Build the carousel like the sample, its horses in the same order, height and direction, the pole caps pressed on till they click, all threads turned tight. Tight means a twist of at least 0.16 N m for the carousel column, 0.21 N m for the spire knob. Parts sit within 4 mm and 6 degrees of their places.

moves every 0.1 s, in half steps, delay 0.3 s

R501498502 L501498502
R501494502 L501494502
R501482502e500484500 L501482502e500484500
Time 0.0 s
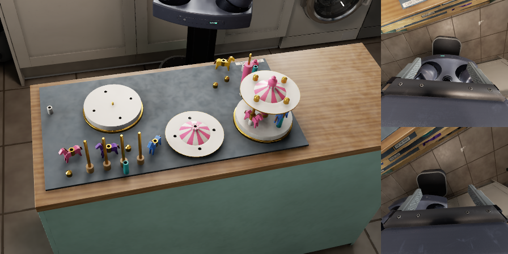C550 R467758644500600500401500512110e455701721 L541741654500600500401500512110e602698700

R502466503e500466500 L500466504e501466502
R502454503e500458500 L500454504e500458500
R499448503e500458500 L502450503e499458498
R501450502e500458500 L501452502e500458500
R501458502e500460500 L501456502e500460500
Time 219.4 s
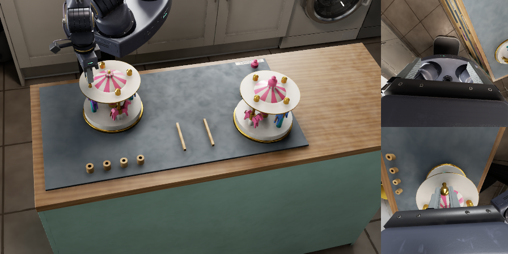C550 R433772524500600500458500591018e421677593 L518717648500600500457500410110e494674721

R499510503
R498510501
R498508501
R499508503
R499510503
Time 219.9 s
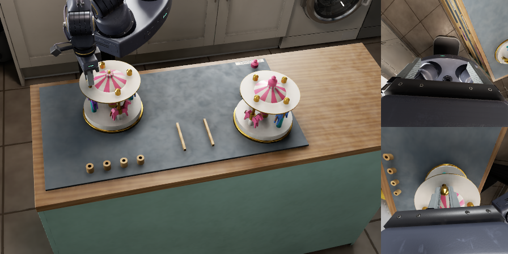C550 R433775525500600500457500591018e422677591 L518717648500600500457500410110e494674721

R499510503
R499508503
R499506503
R499498503
hold
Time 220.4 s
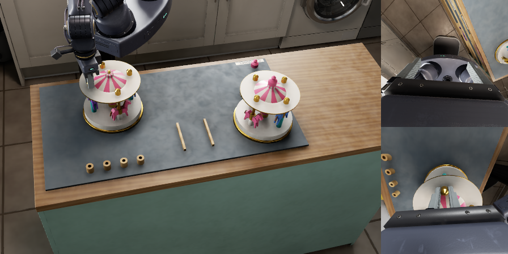C550 R433778525500600500458500591018e424677590 L518717648500600500457500410110e494674721

hold
hold
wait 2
R499498503500500500510
hold
hold
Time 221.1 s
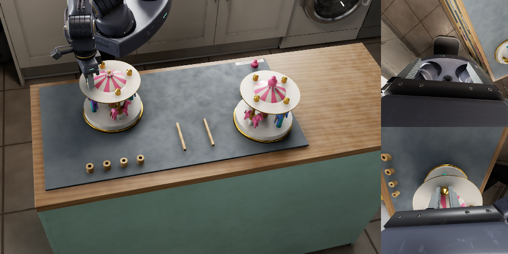C550 R433778525500600500457500591018e424677590 L518717648500600500457500410110e494674721

hold
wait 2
R498482501
R498464501
R499460503
R499466503
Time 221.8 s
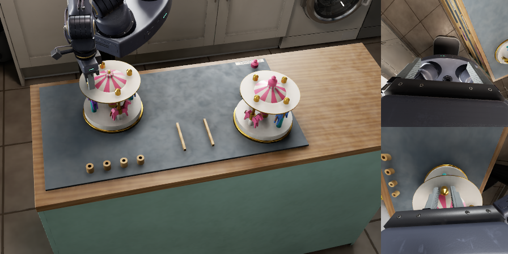C550 R433778525500600500457500591028e424677590 L518717648500600500457500410110e494674721

R501480502
hold
hold
R498498501500500500472
hold
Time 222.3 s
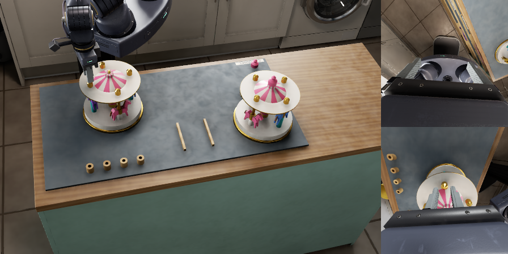C550 R433770525500600500458500591028e420676594 L518717648500600500457500410110e494674721

hold
hold
hold
hold
hold
hold
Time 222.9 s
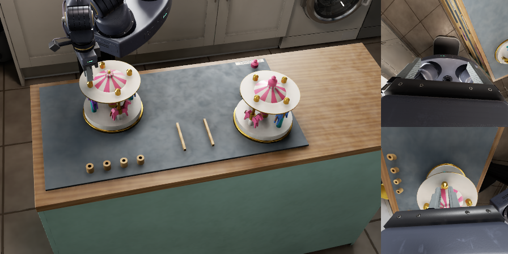C550 R433770524500600500458500591009e421676594 L518717648500600500457500410110e494674721

R499500503
R499508503
R499518503
R499520503
R499518503
R499514503
